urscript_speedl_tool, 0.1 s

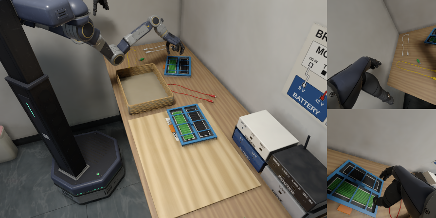R 70 661 1253, 7 100 3, 99 -6 -13, 60, tips 15 10 124, 23 85 125, 6 85 125, -10 40 66, -22 39 59. L -388 446 1384, 0 100 0, -46 0 -89, 96, tips 15 12 123, 21 -106 124, 4 -106 125, -13 -107 122, -28 -104 102. Base. Camera 804, 0 68 73, 100 0 0

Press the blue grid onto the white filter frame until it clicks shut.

speedl(in_tool([-0.010, -0.003, -0.016, 0.00, 0.00, 0.00]), a=5) # right
rq_move(69) # right
set_thumb([0.000, -0.039, 0.000]) # right
set_index([0.000, 0.031, 0.001]) # right
set_middle([0.000, 0.030, 0.000]) # right
set_ring([0.000, 0.000, 0.000]) # right
set_little([0.000, 0.000, 0.000]) # right
speedl(in_tool([0.000, 0.000, 0.000, 0.00, 0.00, 0.00]), a=5) # left
rq_move(0) # left
set_thumb([0.000, 0.000, 0.000]) # left
set_index([0.000, 0.000, 0.000]) # left
set_middle([0.000, 0.000, 0.000]) # left
set_ring([0.000, 0.000, 0.000]) # left
set_little([0.000, 0.000, 0.000]) # left
set_base([0.000, 0.000, 0.00])
